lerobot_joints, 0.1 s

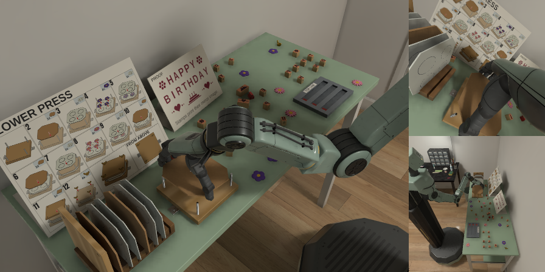R joints -66 37 90 -31 -102 49, 431 566 90, 0 6 -100, 100 8 0, 115, tips 20 -27 140, 27 138 142, 6 138 144, -17 135 140. Torso joints 535. Base. Camera -67 930 823, 55 -47 -69, -66 -75 -1
{"j1.pos": -66.1, "j2.pos": 36.6, "j3.pos": 89.8, "j4.pos": -31.0, "j5.pos": -101.8, "j6.pos": 49.3, "grip.pos": 100, "thumb_x.pos": 20.0, "thumb_y.pos": -26.8, "thumb_z.pos": 139.9, "index_x.pos": 27.1, "index_y.pos": 137.5, "index_z.pos": 142.3, "middle_x.pos": 5.8, "middle_y.pos": 138.0, "middle_z.pos": 143.8, "ring_x.pos": -16.7, "ring_y.pos": 135.2, "ring_z.pos": 139.8, "t1.pos": 534.9, "forward.pos": 0.0, "left.pos": 0.0, "turn_left.pos": 0.0}

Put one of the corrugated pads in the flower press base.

{"j1.pos": -66.8, "j2.pos": 37.7, "j3.pos": 86.4, "j4.pos": -34.2, "j5.pos": -103.5, "j6.pos": 47.1, "grip.pos": 100, "thumb_x.pos": 18.2, "thumb_y.pos": -23.6, "thumb_z.pos": 140.7, "index_x.pos": 27.3, "index_y.pos": 128.6, "index_z.pos": 145.9, "middle_x.pos": 5.9, "middle_y.pos": 133.5, "middle_z.pos": 144.8, "ring_x.pos": -15.8, "ring_y.pos": 133.7, "ring_z.pos": 140.4, "t1.pos": 534.9, "forward.pos": 0.0, "left.pos": 0.0, "turn_left.pos": 0.0}
